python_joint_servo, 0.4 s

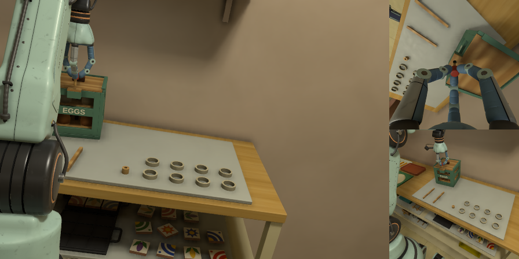R joints -6 17 75 -1 79 2, 509 47 227, -1 0 -100, 100 6 -1, 11, tips 0 -12 146, 13 7 146, -12 7 146. Torso joints 209. Base. Camera -518 -192 488, 93 -13 -35, -7 -98 18
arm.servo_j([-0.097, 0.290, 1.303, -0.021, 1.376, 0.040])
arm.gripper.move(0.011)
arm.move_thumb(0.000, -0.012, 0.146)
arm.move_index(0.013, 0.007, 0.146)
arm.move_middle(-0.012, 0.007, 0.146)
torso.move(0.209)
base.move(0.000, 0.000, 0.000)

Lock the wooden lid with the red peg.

arm.servo_j([-0.098, 0.295, 1.298, -0.018, 1.373, 0.040])
arm.gripper.move(0.000)
arm.move_thumb(0.000, 0.000, 0.139)
arm.move_index(-0.004, -0.003, 0.136)
arm.move_middle(0.004, -0.003, 0.136)
